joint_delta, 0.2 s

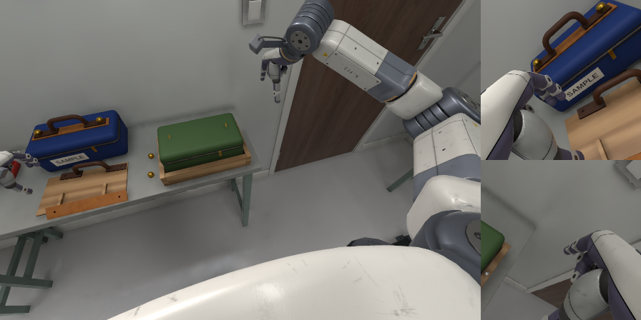R joints 70 54 -56 106 -123 84 -136, 598 -265 284, 0 0 -100, 100 0 0, 72, tips 15 -12 123, 16 105 124, 6 44 74, -10 40 66, -22 39 60. L joints 22 71 -25 97 57 -46 20, 582 470 150, 17 1 -99, -99 0 -17, 71, tips 15 -4 124, 24 -89 126, 6 -91 125, -10 -40 66, -22 -39 60. Torso joints 731. Base. Camera 119 -22 633, 56 -18 -81, -30 -95 0

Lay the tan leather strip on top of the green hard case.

R500499500500499501500499t500500500i500500500m500500500r500499500l501500500 L332525547588330618676493t500496500i500504500m500505500r500500500l501500501 B500500500
